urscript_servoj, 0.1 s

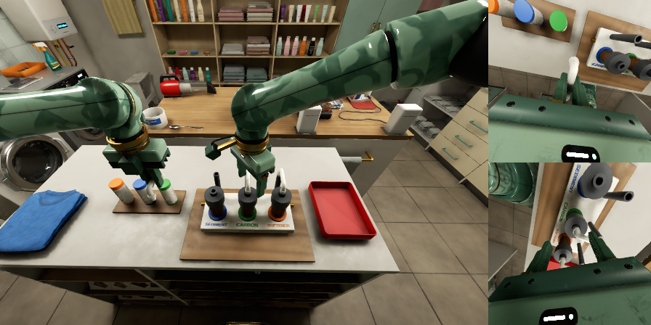R joints 120 7 -122 97 136 -74 152, 422 -15 219, -1 -1 -100, 83 56 -1, 70. L joints 103 53 -99 117 126 -103 96, 409 225 234, 1 -1 -100, -1 -100 1, 11. Torso joints 409. Base. Head 0 45. Camera 125 1 589, 71 0 -71, 1 -100 0
servoj([2.0950, 0.1268, -2.1266, 1.6895, 2.3796, -1.2829, 2.6497]) # right
rq_move(93) # right
servoj([1.7980, 0.9242, -1.7195, 2.0498, 2.2043, -1.8013, 1.6687]) # left
rq_move(229) # left
set_torso([0.409])
set_base([0.000, 0.000, 0.0000])
set_head([0.0071, 0.7859])

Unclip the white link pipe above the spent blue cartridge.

servoj([2.0316, -0.0404, -2.0843, 1.4887, 2.4217, -1.3264, 2.6188]) # right
servoj([1.7182, 1.0812, -1.7311, 2.1050, 2.1044, -1.7675, 1.5585]) # left
rq_move(254) # left
set_base([0.000, 0.000, 0.0004])
set_head([0.0052, 0.7864])
